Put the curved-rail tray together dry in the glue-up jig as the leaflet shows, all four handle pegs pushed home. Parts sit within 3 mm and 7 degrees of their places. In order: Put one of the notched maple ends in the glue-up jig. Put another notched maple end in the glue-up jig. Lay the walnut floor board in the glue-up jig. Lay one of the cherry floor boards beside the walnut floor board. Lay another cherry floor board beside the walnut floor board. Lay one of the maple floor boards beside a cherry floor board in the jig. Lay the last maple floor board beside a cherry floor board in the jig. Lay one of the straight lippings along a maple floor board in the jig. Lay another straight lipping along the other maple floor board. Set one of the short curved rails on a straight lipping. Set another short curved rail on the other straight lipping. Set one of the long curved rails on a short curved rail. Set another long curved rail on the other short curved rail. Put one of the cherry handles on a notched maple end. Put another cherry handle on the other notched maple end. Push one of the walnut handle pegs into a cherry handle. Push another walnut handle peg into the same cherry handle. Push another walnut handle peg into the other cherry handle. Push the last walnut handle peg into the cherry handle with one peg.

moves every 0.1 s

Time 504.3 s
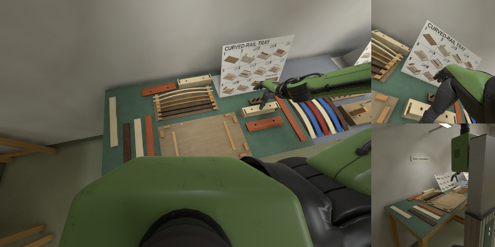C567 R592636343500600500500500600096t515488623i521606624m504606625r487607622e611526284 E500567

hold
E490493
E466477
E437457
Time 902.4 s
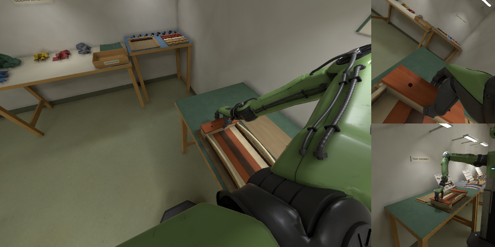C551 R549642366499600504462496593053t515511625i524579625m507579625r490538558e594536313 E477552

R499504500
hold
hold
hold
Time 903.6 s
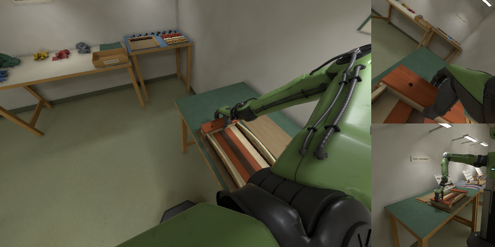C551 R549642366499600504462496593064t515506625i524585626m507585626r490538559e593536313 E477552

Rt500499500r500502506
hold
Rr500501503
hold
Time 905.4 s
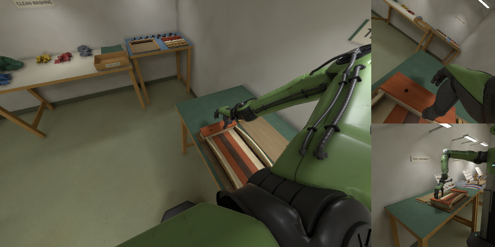C551 R549642366499600504462496593068t515505625i524588626m507588625r490540566e593536313 E477552

Rt500492500i496510500m498476488
Rt500487499i494514499m499460466
R500500500t501486498i494512498m500468459
Rm501484466
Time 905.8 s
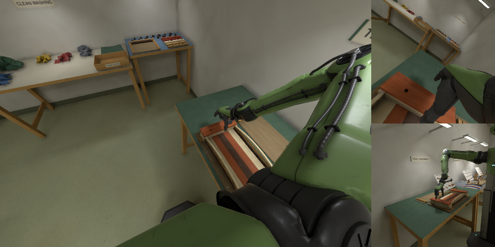C551 R549642366499600504462496593068t515492624i517603625m505548592r490540566e593536313 E477552

Rt500496499
Rm501498493
hold
hold
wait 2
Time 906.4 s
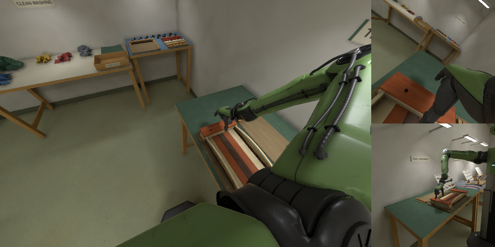C551 R549642366499600504462496593071t515488623i516605624m506543575r490540566e593536313 E477552

B500500499
B499500494
B497500484
B496500473
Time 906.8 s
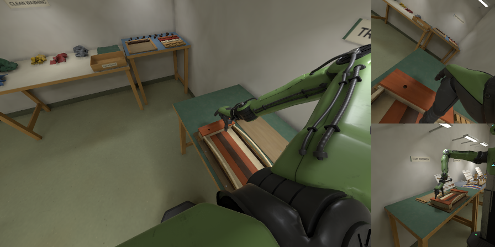C551 R550642365499600504462496593071t515488623i516605624m506543575r490540566e593536314 E477552

B494500463
R501500499 B493500453
R501500499 B491500445
B490501437
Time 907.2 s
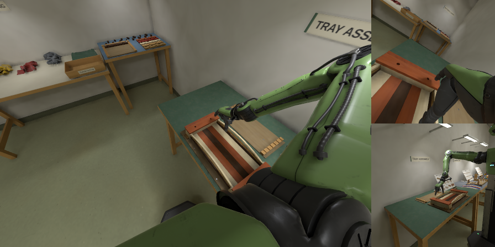C551 R550642365499600504462496593071t515488623i516605624m506543575r490540566e591536315 E477552

B489501431
R501500499500501500500 B489501426
B488501423
R500500500500500500500 B487501421
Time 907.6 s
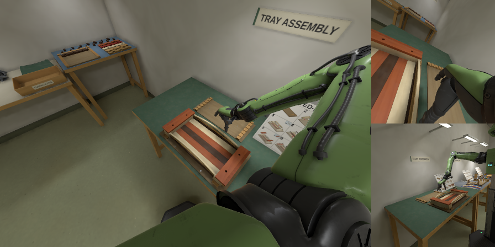C551 R550642365499600504463496593071t515488623i516605624m506543575r490540566e590536316 E477552

B487501420
B487501420
B488501422
B489501427
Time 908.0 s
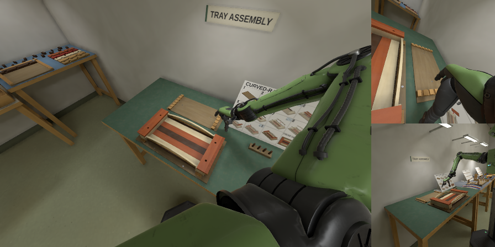C551 R550642366498600504463496593071t515488623i516605624m506543575r490540566e591536316 E477552

B489501432
B490501438
R499499500 B491501445
B493501454
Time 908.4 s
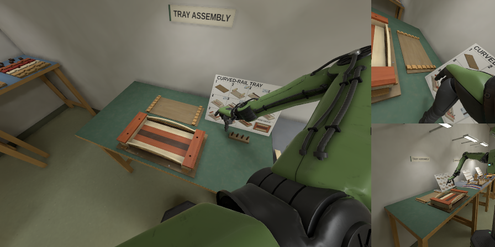C551 R550642366498600504463496593071t515488623i516605624m506543575r490540566e592536315 E477552

R498500500 B494500463
B496500474
R498500501 B497500484
hold
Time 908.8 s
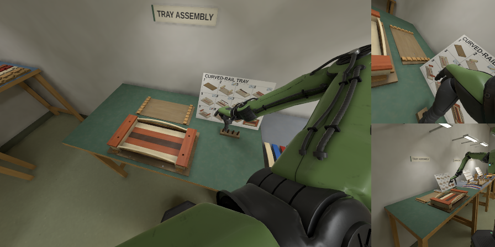C551 R549642366499600504463496593071t515488623i516605624m506543575r490540566e593536314 E477552

hold
R499500500
hold
hold
hold
